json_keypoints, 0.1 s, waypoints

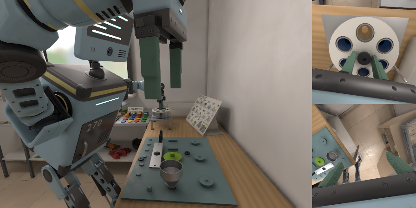R 569 -348 493, 0 0 -100, 0 -100 0, 110. L 161 750 167, 0 0 -100, -9 100 0, 39. Base. Camera 645 -590 517, -36 91 -21, 93 36 -4
{"right": {"points": [568.5, -348.3, 613.5, 568.9, -283.4, 493.4, 569.0, -413.4, 493.5]}, "left": {"points": [160.7, 749.9, 287.4, 157.8, 778.7, 167.4, 163.3, 720.3, 167.5]}, "base": [0.0, 0.0, 0.000]}

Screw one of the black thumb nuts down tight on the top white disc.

{"right": {"points": [568.4, -348.8, 614.2, 568.5, -283.8, 494.2, 568.4, -413.8, 494.1]}, "left": {"points": [160.9, 750.2, 287.7, 151.0, 777.6, 167.7, 170.8, 722.3, 167.8]}, "base": [-0.2, 0.0, 0.000]}
